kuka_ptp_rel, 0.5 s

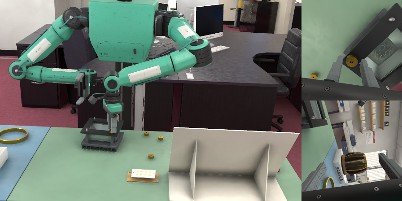R joints 14 48 -97 138 -82 -95 1, 319 -168 180, 100 0 0, 0 0 100, 110. L joints 84 23 -106 98 -98 72 -162, 545 48 110, 0 0 -100, -85 -52 0, 36. Torso joints 780. Base. Camera 2004 375 805, -93 -11 -35, -13 99 4

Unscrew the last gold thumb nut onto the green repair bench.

R: PTP_REL {A1 0.02, A2 0.00, A3 0.02, A4 0.01, A5 0.05, A6 0.01, A7 -0.01}
L: PTP_REL {A1 -0.70, A2 -0.20, A3 -0.28, A4 -0.57, A5 -0.41, A6 -0.39, A7 0.78}
L: GRIP(0.0)
